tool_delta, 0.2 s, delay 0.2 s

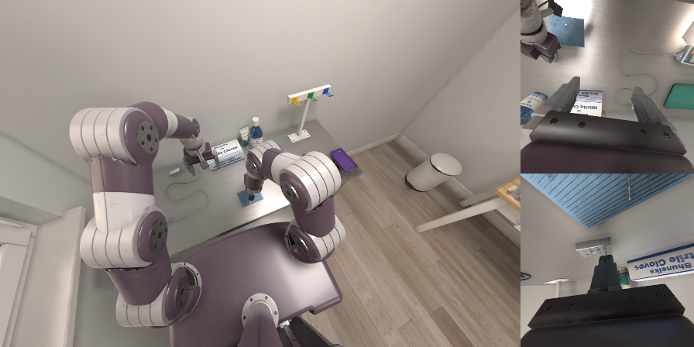R -35 812 496, -4 74 67, -100 0 -6, 0. L -228 605 402, 0 100 0, -94 0 -33, 94. Camera 857, 0 85 53, 100 0 0

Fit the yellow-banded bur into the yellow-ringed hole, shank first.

R502500502500500500499 L500500500500500500500
